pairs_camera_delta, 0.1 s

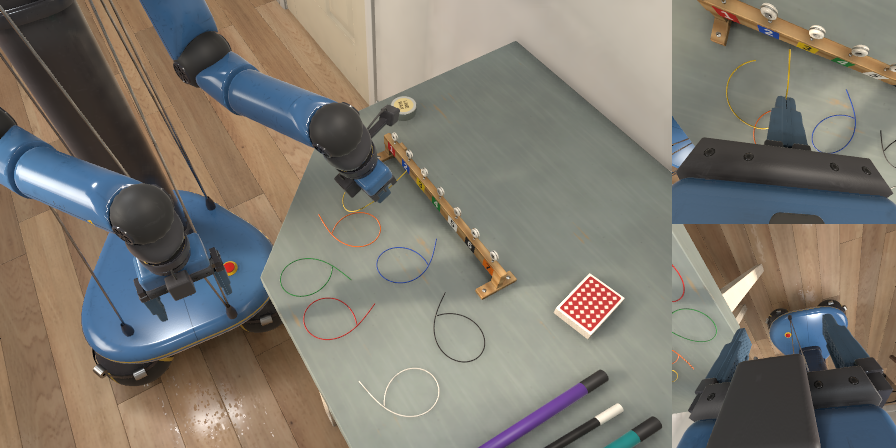R -221 113 905, 8 56 82, -91 37 -17, 94. L 77 -55 1014, 34 35 87, 60 63 -49, 0. Camera 1676, -8 -56 -82

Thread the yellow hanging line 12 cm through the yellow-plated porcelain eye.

L: position x=+3 y=+2 z=-1 rotation rx=+0.2 ry=+1.4 rz=+2.1
